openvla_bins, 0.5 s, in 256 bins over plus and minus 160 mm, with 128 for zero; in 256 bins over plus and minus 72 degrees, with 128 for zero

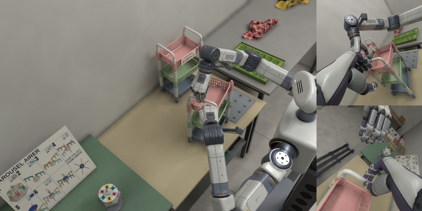R 214 -32 1421, 10 63 77, -49 71 -51, 4, tips 15 36 123, 24 55 125, 7 55 124, -10 43 57, -22 41 52. L 233 58 1303, 9 25 96, 2 97 -26, 42, tips 15 -18 124, 21 -75 125, 4 -75 125, -13 -76 121, -28 -78 109. Base. Camera 1508, -9 -64 -77

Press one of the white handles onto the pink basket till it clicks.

129 134 135 128 128 128 0 128 128 128 128 128 129 128 127 127 128 128 127 128 129 127 128 128 128 128 128 128 112 128 128 128 128 128 128 128 128 128 128 128 128 128 128 128 128 128 128
